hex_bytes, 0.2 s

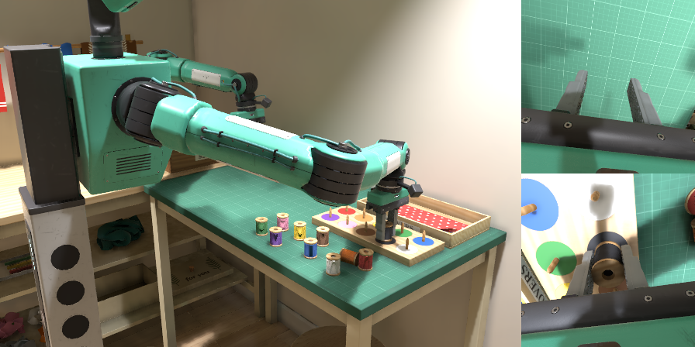R 311 551 1179, 0 100 -1, -79 -1 -62, 32. L -40 435 1627, 9 99 -12, -79 0 -62, 50. Base. Camera 1395, -1 31 95, 100 2 0

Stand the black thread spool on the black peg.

7FF7FF82C800800800C778008008008008008008C5800800800
